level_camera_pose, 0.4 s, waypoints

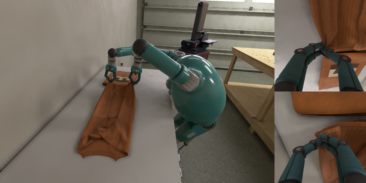R -208 525 1107, -14 99 3, 98 14 -14, 0, tips 0 -4 144, 12 6 145, -12 8 146. L -5 524 1082, -13 99 2, -98 -13 14, 0, tips 0 11 144, 12 -2 146, -12 -2 146. Base. Camera 622, 2 49 87, 100 -4 0
R448631527486599503598514486000t500500500i500500500m500500500 L499631521487599502402487514000t500500500i500500500m500500500 B500500500

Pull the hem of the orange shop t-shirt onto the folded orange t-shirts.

R443629531480598503597521485000t500525483i500482490m500478488 L497629525484599502402483514000t500475486i500519489m500522488
